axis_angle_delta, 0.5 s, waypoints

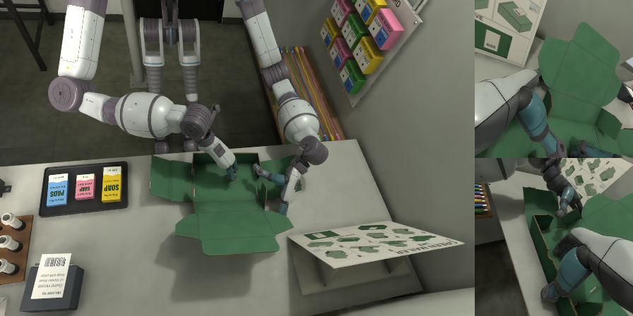R 626 119 31, -18 2 -98, 77 63 -13, 88, tips 22 3 154, 30 113 155, 5 112 154. L 779 227 54, -11 -86 -50, -94 -7 34, 119, tips 21 45 130, 29 -161 129, 5 -160 131. Base. Camera 1132 -73 1005, -46 23 -86, 19 97 16

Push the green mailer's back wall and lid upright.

right position: -0.4 0.0 -1.0; rotation: -0.19 0.96 0.22 2.9; gripper: 8.9; thumb: -0.1 0.0 0.0; index: 0.0 0.0 0.0; middle: 0.3 0.3 0.3
left position: -6.2 -0.1 0.6; rotation: 0.13 -0.99 -0.04 2.6; thumb: 0.0 0.0 0.0; index: 0.2 0.3 0.2; middle: 0.0 0.0 0.0
base: 0.0 0.0 0.0
